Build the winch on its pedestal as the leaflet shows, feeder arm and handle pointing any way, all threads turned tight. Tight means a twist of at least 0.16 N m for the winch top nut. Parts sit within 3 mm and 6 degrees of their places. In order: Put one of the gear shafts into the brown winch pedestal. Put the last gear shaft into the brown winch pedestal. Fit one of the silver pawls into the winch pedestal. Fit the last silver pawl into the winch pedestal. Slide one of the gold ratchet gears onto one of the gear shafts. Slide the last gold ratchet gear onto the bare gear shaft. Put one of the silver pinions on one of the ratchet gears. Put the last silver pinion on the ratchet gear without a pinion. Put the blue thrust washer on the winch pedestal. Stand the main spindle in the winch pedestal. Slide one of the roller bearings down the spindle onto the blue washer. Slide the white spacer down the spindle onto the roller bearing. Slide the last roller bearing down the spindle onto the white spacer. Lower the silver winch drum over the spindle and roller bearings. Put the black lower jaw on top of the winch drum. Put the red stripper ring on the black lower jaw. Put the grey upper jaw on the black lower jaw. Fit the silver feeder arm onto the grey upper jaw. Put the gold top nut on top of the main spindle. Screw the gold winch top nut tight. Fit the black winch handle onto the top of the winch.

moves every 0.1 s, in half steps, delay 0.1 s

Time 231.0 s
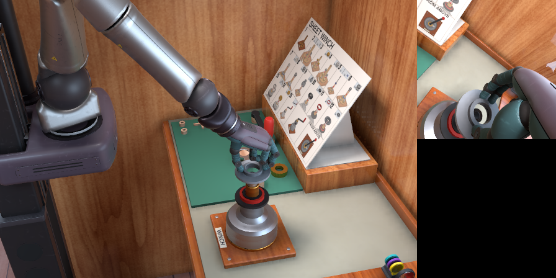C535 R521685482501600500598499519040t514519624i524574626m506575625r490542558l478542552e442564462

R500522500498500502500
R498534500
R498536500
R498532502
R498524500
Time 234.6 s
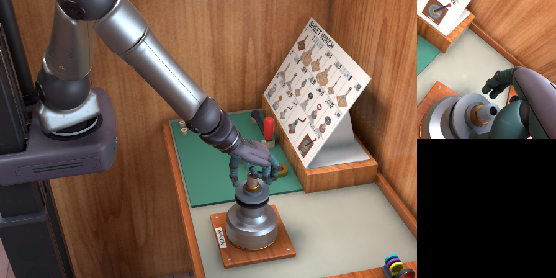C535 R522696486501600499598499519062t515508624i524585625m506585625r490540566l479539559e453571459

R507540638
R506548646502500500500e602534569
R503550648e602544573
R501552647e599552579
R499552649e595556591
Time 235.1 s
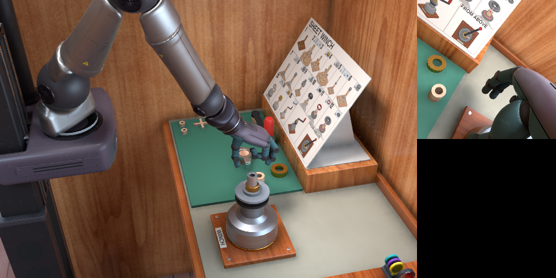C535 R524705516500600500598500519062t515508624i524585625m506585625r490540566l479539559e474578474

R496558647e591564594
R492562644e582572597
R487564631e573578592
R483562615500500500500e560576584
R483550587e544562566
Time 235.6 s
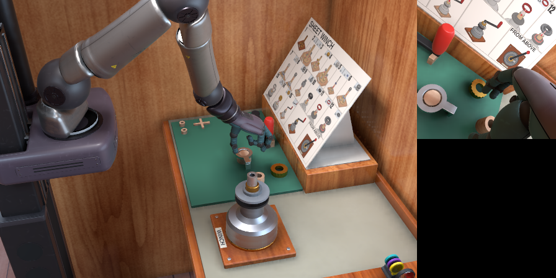C535 R523718546500600500598500519062t515508624i524585625m506585625r490540566l479539559e491593494

R486538561e528546548
R492520533e515528528
hold
hold
hold
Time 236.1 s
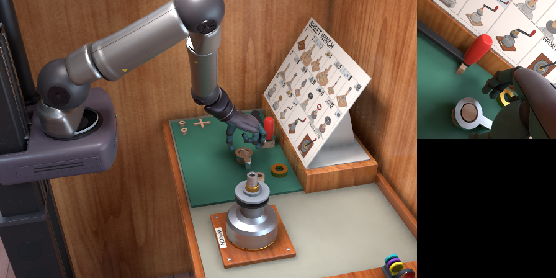C535 R521725557500600500598500519062t515508624i524585625m506585625r490540566l479539559e495599501

hold
hold
hold
R501498496
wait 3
R496512503
R495526507
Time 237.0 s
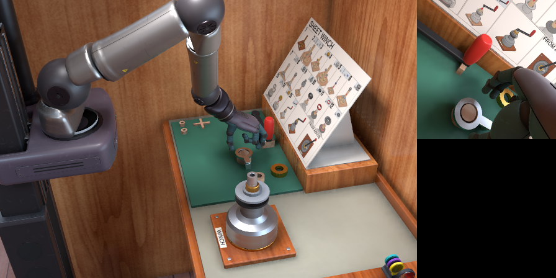C535 R521725557500600500598500519062t515508624i524585625m506585625r490540566l479539559e495599501

R495532509
R497530510
R495526505
R495522505
R498514502
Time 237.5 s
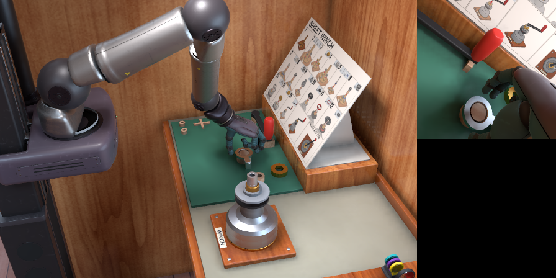C535 R521731559500600500598500519062t515508624i524585625m506585625r490540566l479539559e498605503

hold
hold
Rt500506500i500494500m500495500
hold
Ri500495500m500495500
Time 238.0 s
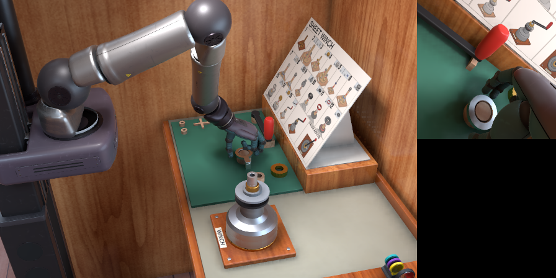C535 R521733559500600500598500519056t515511624i524582625m506583625r490540566l479539559e498606503

Rt500504500i500495500m500495500
Rt500504500i500495500m500495500
Rt500504500i500495500m500495500
Rt500501500i500499500m500499500
Rt500506499i500498500m500498499r500500499l500500499
Rt501512498i499495499m500495498r500500497l501500497
Rt501513498i499494499
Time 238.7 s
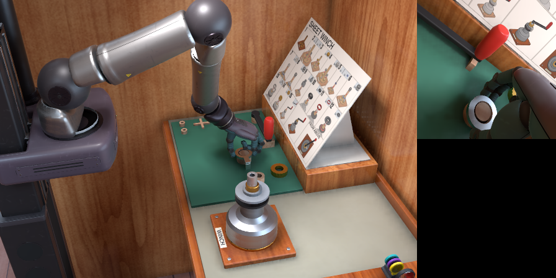C535 R521733559500600500598500519047t515516624i524577625m506577625r490540566l478539559e498606503

Rt501513498i499492499m500493499r500500497
Rr500500497l501500498
Rl500500498
Rt500513498r500500497l500500498
Rl500500498
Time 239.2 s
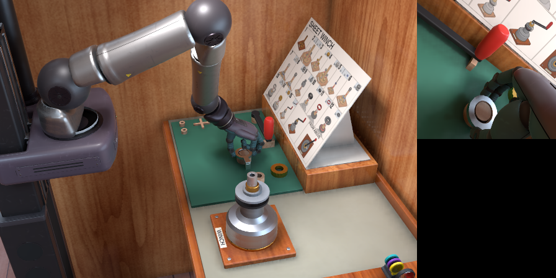C535 R521733559500600500598500519045t515516624i524576625m506577625r490540560l479540554e498606503

Rr500501497l500501498
hold
R498488498r500501498l500501498
R498466498
R500442482e476448479
R504426456m500493498r500501499l500501499e465428457
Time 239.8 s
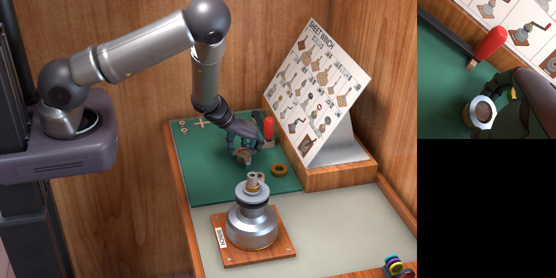C535 R521730559500600500598500519045t515516624i524576625m506577626r490541557l478541552e496602502

R508420422e454418436
R514418393e440410420
R516416375r500501499e426408412
R517416367e414410416
R515416367e402412427
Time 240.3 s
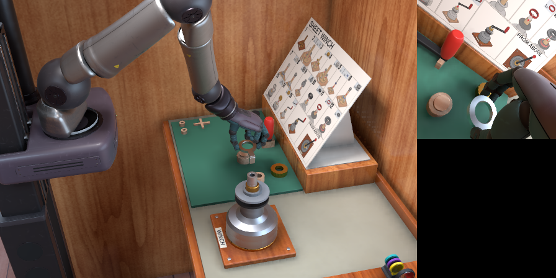C535 R523713540500600500598500519045t515516624i524576625m506577625r490542556l478542551e483583486

R515418367e397418441
R515418367e393426452
R515418367e394434462
R507422364
R494430360
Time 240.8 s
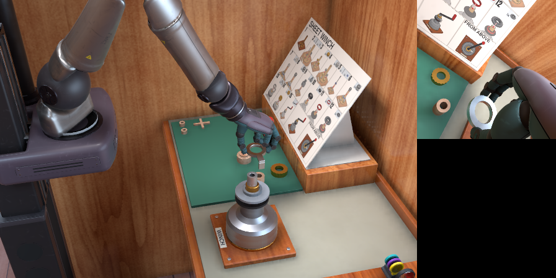C535 R527695511500600500598500520045t515516624i524576625m506577625r490543556l478542551e460567475

R479444362
R468458371
R467478397
R475502430
R484514464
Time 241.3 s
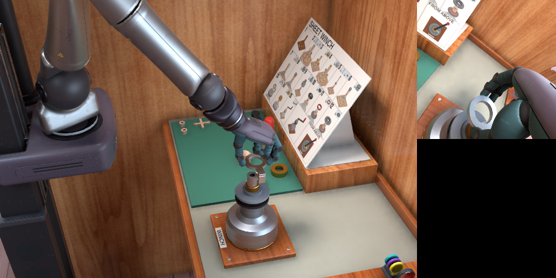C535 R523685484500600500598500520045t515516624i524576625m506577625r490543556l478542551e443564463

R494514485
hold
hold
hold
hold
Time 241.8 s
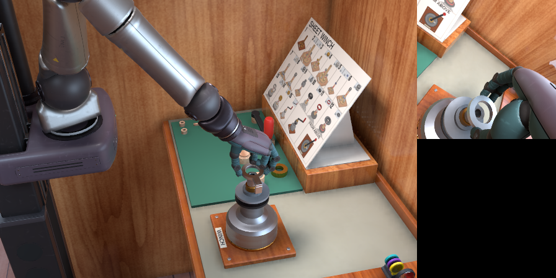C535 R522688482500600500598500519045t515516624i524576625m506577625r490543556l478542551e443566460

hold
R498498502
hold
Rt502513498
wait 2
R498500502496500499500
R498502504492500497500
R498502504490500497500
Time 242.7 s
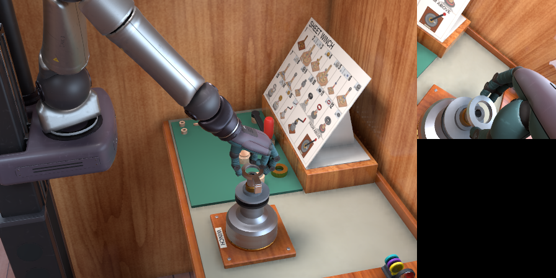C535 R522688482500600499598500519045t516516624i524576625m506576625r490543556l478542551e444565461

R498504504492500497500
R500518502
R498534502
R498540500
R498534500
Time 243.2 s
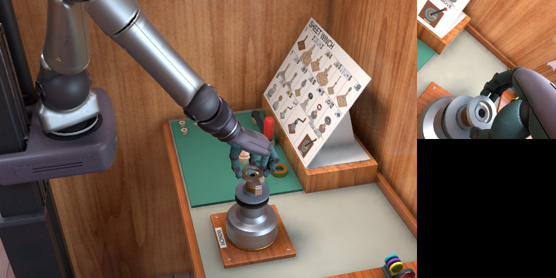C535 R522692482502600495598499519045t516516624i524576625m506576625r490543556l478542551e448568459

R498524500
R498518500
R498516500
R498514500t500513498
R498514502e508518481
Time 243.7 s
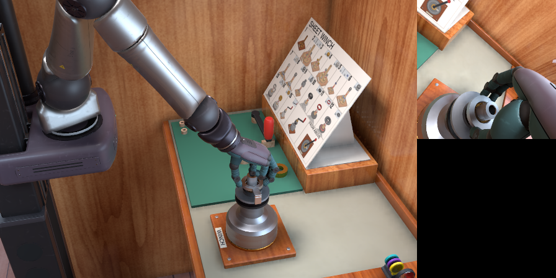C535 R522697482502600495598499519045t516516624i524576625m506576625r490543556l478542551e451572455

R498514502
hold
R498504500
hold
hold
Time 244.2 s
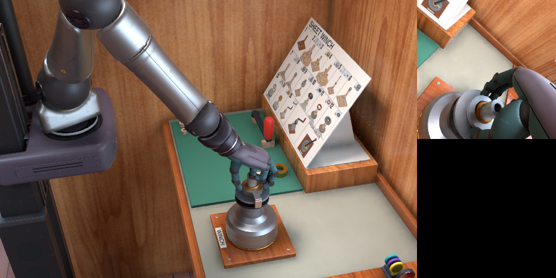C535 R522700482502600495598499519046t515516624i524576625m506576625r490543556l478542551e452575452

Rt500506499i500497499m500496499
Rt501500500i500499500m500499500
Rt500498500i500502500m500502500
Rt500497500i500505500m500505500
Rt500494500i500508500m500508500r500499502l500499501
Rt500495500i500506500m500506500r500497503l501497503
Rt500497500m500503500r500498506l500499504
Rr500499504l500499503
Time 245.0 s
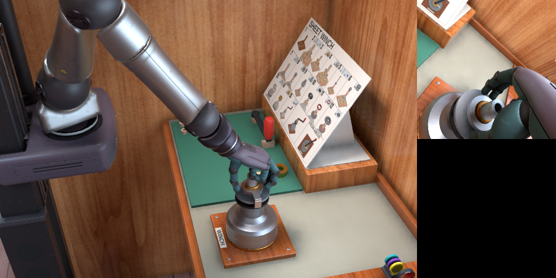C535 R522700482502600495598499519060t515509624i524584625m506584625r490540558l478540553e452575452

Rr500500503l500501504
Rr500500502l501499504
Rr500500502l501499504
Rr500500502
Rr500500502
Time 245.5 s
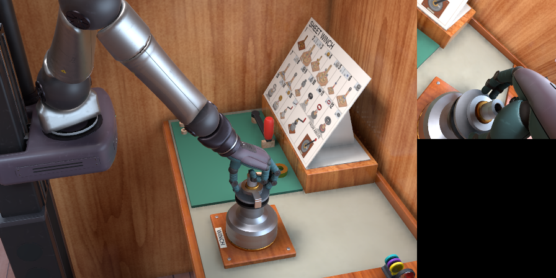C535 R522700482502600495598499519061t515509624i524584625m506584625r490540563l479539559e452575452

Rr500500502
R498496500
R498478500
R501462506500502500500
R512470532500518500500
R524496564500536500500
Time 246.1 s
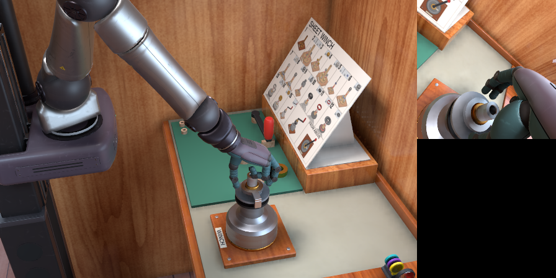C535 R522696483501600495599499516061t515509624i524584625m506584625r490540566l479539560e451570458

R537526593502556498500e599508595
R542546612502570498500e623534598
R541558620502578500500e633558599
R539564624502580500500e630576603
R536564626502580500500e622590606
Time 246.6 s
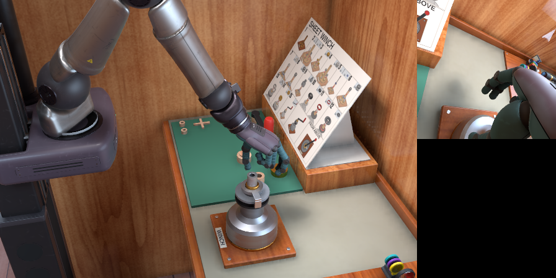C535 R532705506500600497594499467061t515509624i524584625m506584625r490540566l479539560e475578478

R536566626502582500500e611602609
R536568626502582500500e599612611
R535570621502580500500e584624614
R531572607502574498500
R525570588500566498500
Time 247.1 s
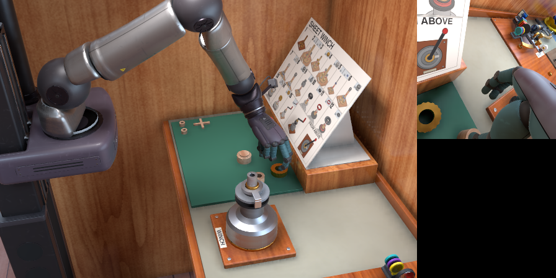C535 R540718531499600499564500423061t515509624i524584625m506584625r490540566l479539560e493596497

R518560563500550498500
R513544542500536498500
R507526521502520498500
R503510508
hold
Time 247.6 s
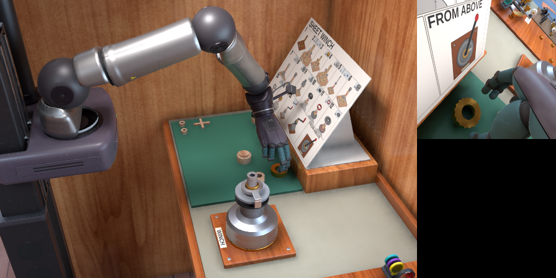C535 R543729542500600500537500407061t515509624i524584625m506584625r490540566l479539560e500615512

R498498498500500500500
R498498498
hold
R502506498
R506518501
R508528501
R508532501
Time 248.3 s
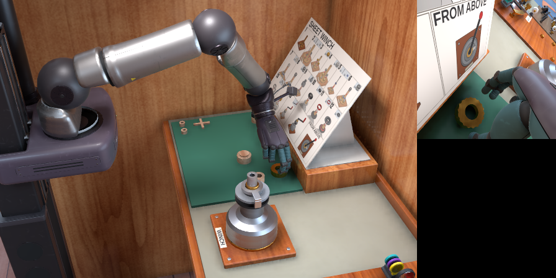C535 R544731543500600500536500407061t515509624i524584625m506584625r490540566l479539560e501618513

R508528501
R506524501
R504518501
hold
hold
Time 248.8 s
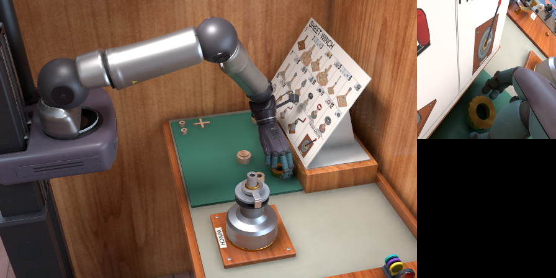C535 R546736543500600500537500407061t515509624i524584625m506584625r490540566l479539560e502622514

hold
Rt500506500i500495500m500495500
hold
Ri500495500m500495500
Rt500504500i500495500m500495500
Rt500504500i500495500m500495500
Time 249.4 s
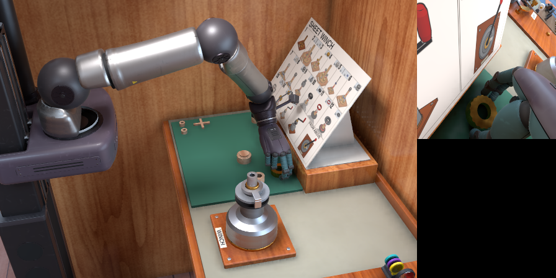C535 R546737543500600500537500407051t515514624i524580625m506580625r490540566l479539560e502622514

Rt500504500i500495500m500495500
Rt500499500i500501500m500495500
Rt500505500i500498500m500498500
Rt501514498i499494499m500495498r500501498l500501498
Rt501522496i499490499m500492497r500500497l501500497
Rt501522495i499490498m500491496l501500497
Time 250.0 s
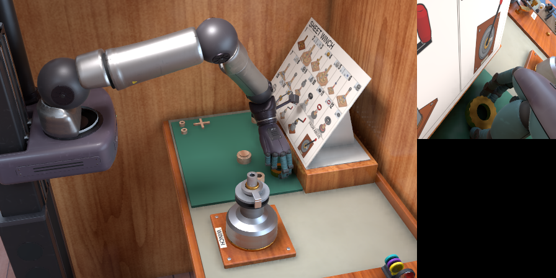C535 R546737543500600500537500407043t515517624i524575625m506574625r490540564l479539558e502622514

Rt501522495i499488498m500489497r500500497l501500497
Rr500500497
Rl500500498
Rr500500497l500500498
hold
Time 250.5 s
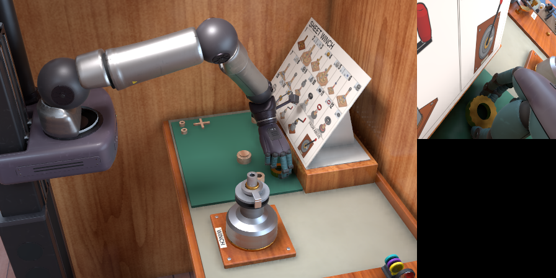C535 R546737543500600500537500407041t515518624i524575625m506574625r491540560l479539554e502622514

Rt502522495r499501497l500501498
hold
hold
R499498496r500501499l500501499
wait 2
R497476494500494500500r500502499l500501499
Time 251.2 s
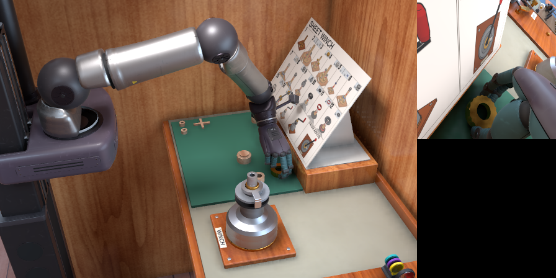C535 R546737543500600500537500407041t515518624i524575625m506574625r490541556l478541551e502622514

R493454489500484500500
R487440474500460500500
R481440459500438500500
R477444447500422500500
R473446442500414500500
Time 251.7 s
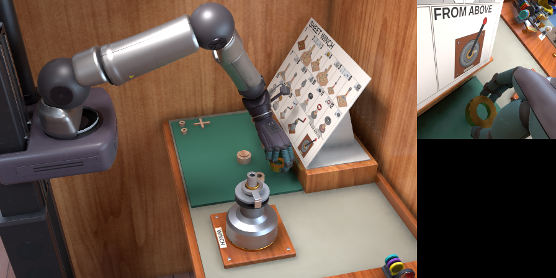C535 R543726537500600500564499423041t515518624i524575625m506574625r490543556l478542551e498607506

R469448442500412500500
R469448442500412500500
R469448444500412502500e445422410
R469448442500412502500
R471448444500410500500
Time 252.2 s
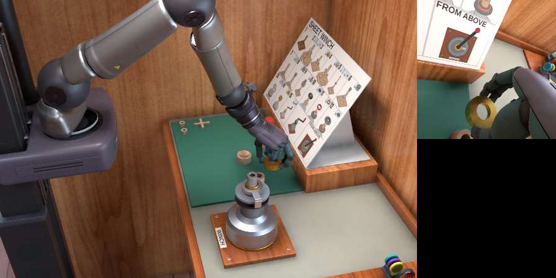C535 R538715525500600500598500479041t515518624i524575625m506574625r490543556l478542551e487588488

R471448444502410500500
R469448444502410500500
R469448442500412500500
R473450444500412500500
R477454447500412500500
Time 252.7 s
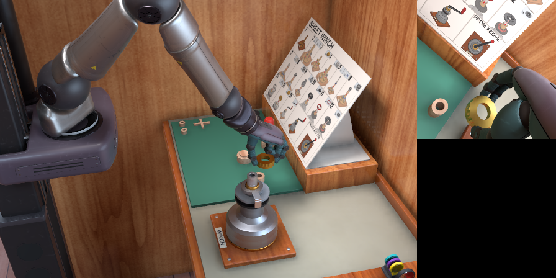C535 R531705514500600500590500544041t515518624i524575625m506574625r490543556l478542551e471580466

R482458451500410500500
R485462456502410500500e458526420
R487466460502412500500
R491468463502412500500t503522495
R492470467502412500500
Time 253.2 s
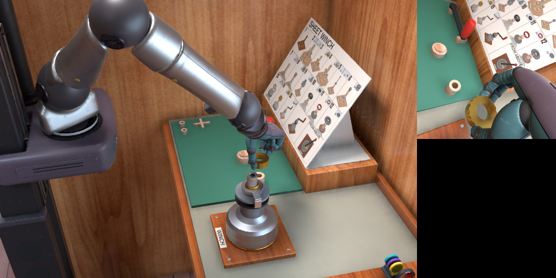C535 R527697504500600499543501590041t515518624i524575625m506574625r490543556l478542551e462584449

R492472469502412500500
R492474471502412500500
R492476471502410500500
R493476473500410500500
R493478475500410500500
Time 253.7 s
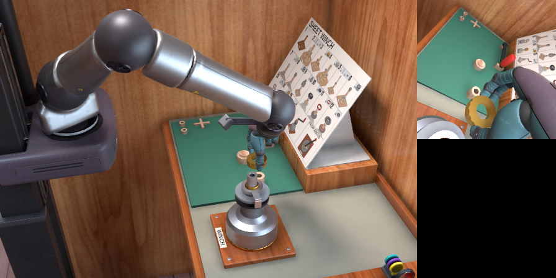C535 R526692497501600500477500597041t516518624i524575625m506574625r490543556l478542551e466592446

R493478477500412502500
R493478477500412502500
R493478475500412502500
R493478475500410500500
R491478475500410500500
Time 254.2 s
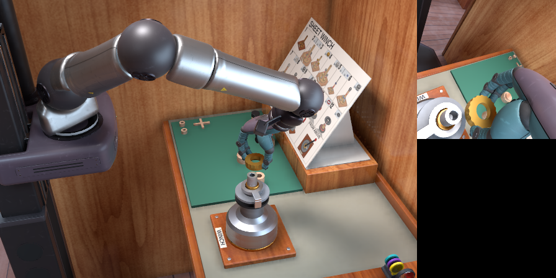C535 R524688491500600500422500562041t516518624i524575625m506574625r490543556l478542551e474597450

R491478473500412500500
R490476468500414502500
R488480464500420502500
R490496466498440500500
R491512473498462500500t500522495
